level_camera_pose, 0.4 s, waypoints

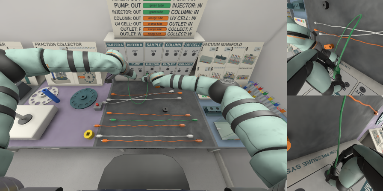R 26 466 561, 15 31 94, -90 44 0, 0, tips 16 30 88, 16 48 90, 5 38 53. L -88 372 448, -31 63 71, -90 -43 0, 3, tips 15 -27 91, 15 -49 91, 6 -38 53. Base. Head 0 46. Camera 1389, 0 78 62, 100 0 0
R507617390515531594410544500000t500500500i500500500m500500500 L478593362469563571410457500003t500500500i500500500m500500500 B500500500 E500500

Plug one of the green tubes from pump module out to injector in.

R507617394515530594410544500000t500511496i501489495 L478593363470563571410457500001t501493497i501506497m500500501
